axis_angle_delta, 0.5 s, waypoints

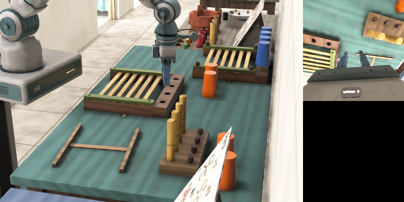R 610 46 960, -1 -1 -100, 51 -86 0, 35. Base. Camera 1252 -1343 1542, -41 82 -40, 89 45 0

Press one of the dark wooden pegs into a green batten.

position: 12.0 -3.2 -0.2; rotation: 0.02 -0.04 1.00 10.4
base: 0.0 0.0 0.0
